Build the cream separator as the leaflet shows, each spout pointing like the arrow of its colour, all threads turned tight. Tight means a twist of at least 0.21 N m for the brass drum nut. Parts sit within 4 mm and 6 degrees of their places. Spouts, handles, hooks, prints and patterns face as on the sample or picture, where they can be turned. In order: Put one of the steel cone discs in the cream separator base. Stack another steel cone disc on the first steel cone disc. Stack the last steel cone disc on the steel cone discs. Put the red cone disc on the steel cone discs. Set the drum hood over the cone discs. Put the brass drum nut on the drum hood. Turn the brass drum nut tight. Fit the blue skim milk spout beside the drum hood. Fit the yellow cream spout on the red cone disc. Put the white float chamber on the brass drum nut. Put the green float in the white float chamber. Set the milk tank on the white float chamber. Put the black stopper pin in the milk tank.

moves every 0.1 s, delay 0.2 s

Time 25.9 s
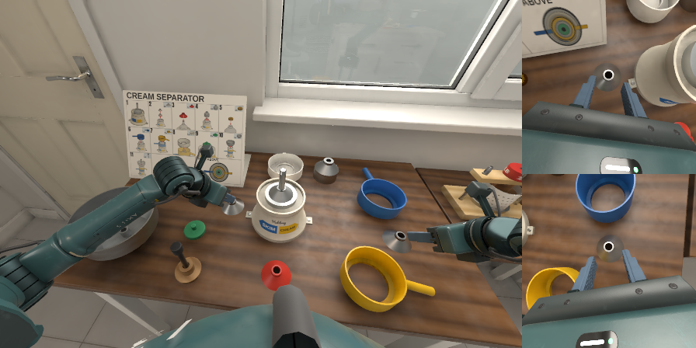C542 R596613321490583555598500518046e636545228 L475616353530582550586500449046e401591281

L502506504
L505513508
L508520512499499500500
L509523513
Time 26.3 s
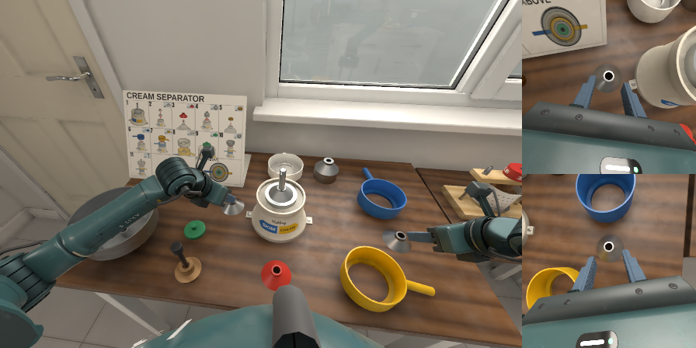C542 R596613321490583555598500518046e636545228 L475618355529582550586500449046e403591281

L507520512
L504514507
L502506504
L501502501
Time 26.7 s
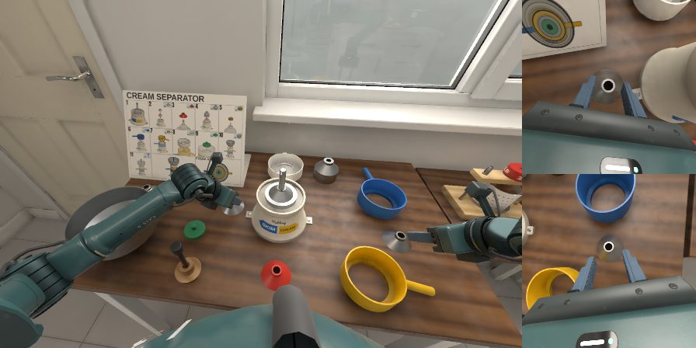C542 R596613321490583555598500518046e636545228 L478626359529582549586500450046e407594283

hold
L500500500500500500460
L500500500500500500460
L500500500500500500460
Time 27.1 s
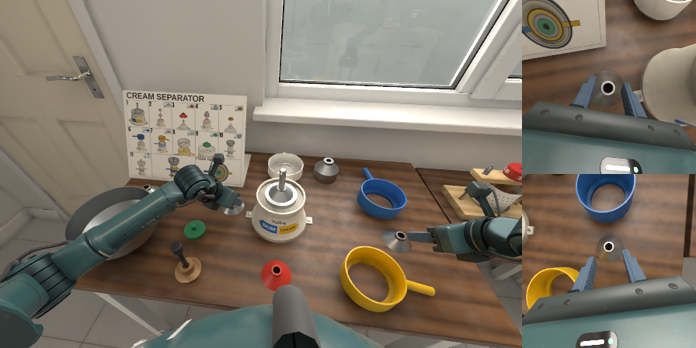C542 R596613321490583555598500518046e636545228 L479627360529582549586500450043e408594283

L500499500500500500466
hold
hold
hold
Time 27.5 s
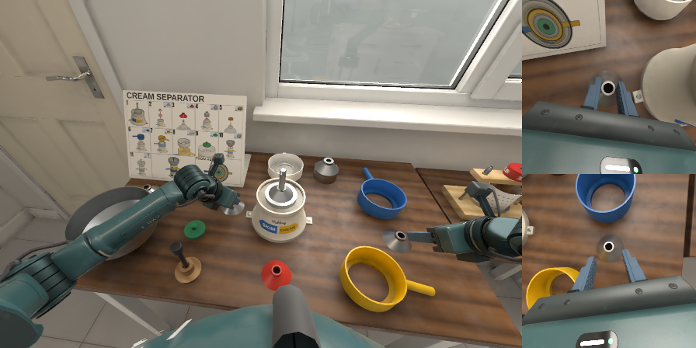C542 R596613321490583555598500518046e636545228 L479627360529582549586500450026e408594283

hold
L500492500
L499481500
L498465501
L498453502500501500500
L501446502
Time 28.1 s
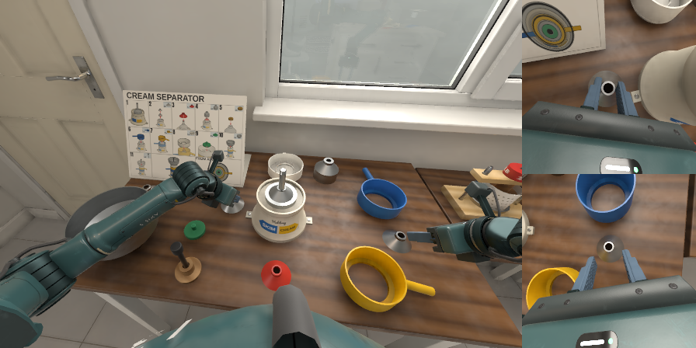C542 R596613321490583555598500518046e636545228 L478622360529582549586500450026e407592285

L504444501500501500500
L509444500500501500500
L515446499500501500500
L526452495500501500500
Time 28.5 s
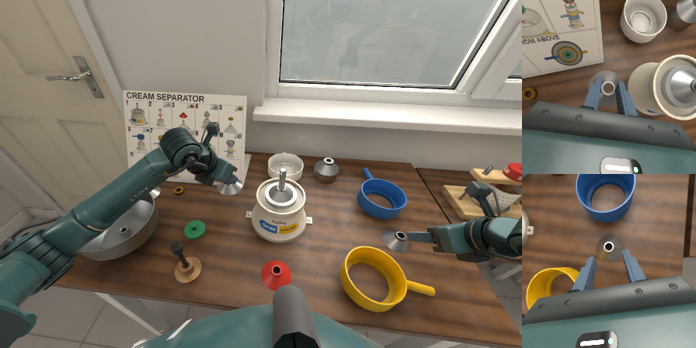C542 R596613321490583555598500518046e636545228 L479599360530582549586500448026e409584294

L536459490500501500500
L543469485500502500500
L547477482e534483521
L550485480500501500500e530478520
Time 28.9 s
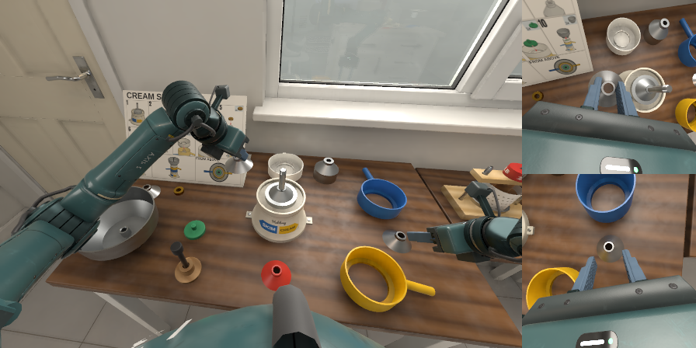C542 R596613321490583555598500518046e636545228 L491579357530582549585500447026e421577305

L547491481e528478517
L536498485
L522504491
L510505496
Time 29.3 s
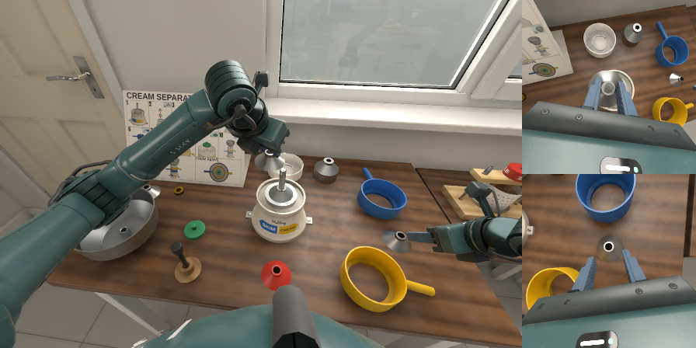C542 R596613321490583555598500518046e636545228 L511574349531582548584500446026e433569312

L503502499500501500500
hold
hold
L499507500
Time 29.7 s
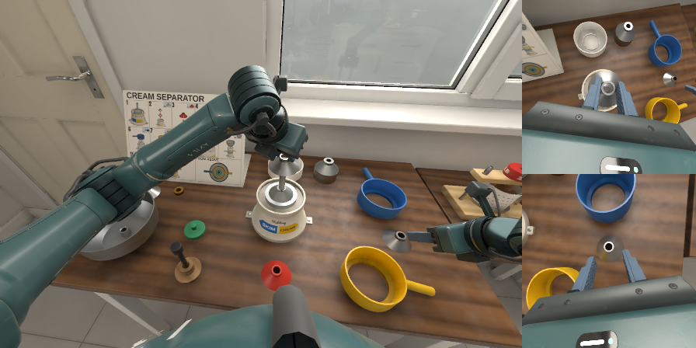C542 R596613321490583555598500518046e636545228 L515575348531582548584500445026e435570312

L499515500
L499522499
R500501501 L499523500
R499507505 L499526500
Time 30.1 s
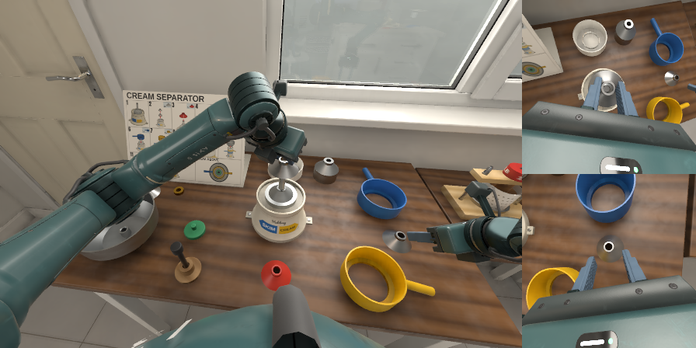C542 R596613321490583555598500518046e636545228 L515579348531582548584500445026e433573311

R497516511 L500528500
R496525517 L500529500
R496529520 L500527500
R497524517 L500520500
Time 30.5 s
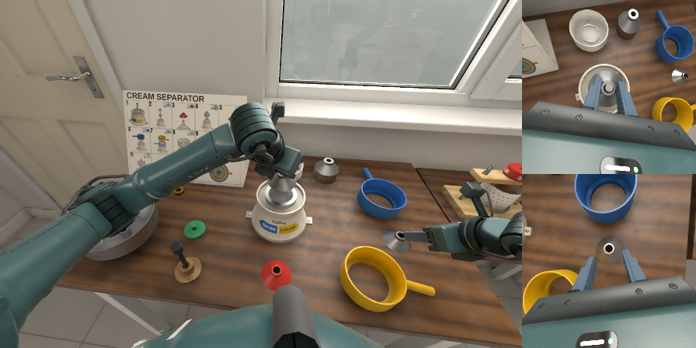C542 R595618324490583555598500518046e636549234 L515591348531582548584500445026e431578307

R498516510 L500513500
R499507505 L500506499
hold
R500500500 L500501500
